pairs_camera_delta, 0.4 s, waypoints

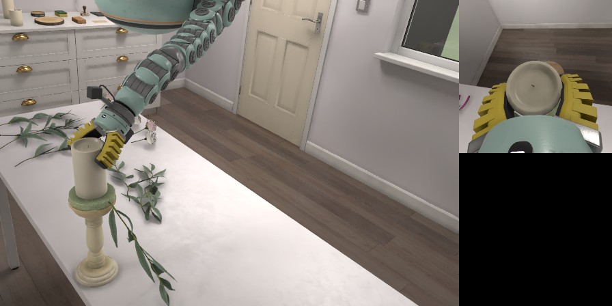R -296 4 862, -51 79 -33, -83 -34 45, 61. Camera 773, 11 -88 -47

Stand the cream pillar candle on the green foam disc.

position x=-1 y=+4 z=+2 grip=-10
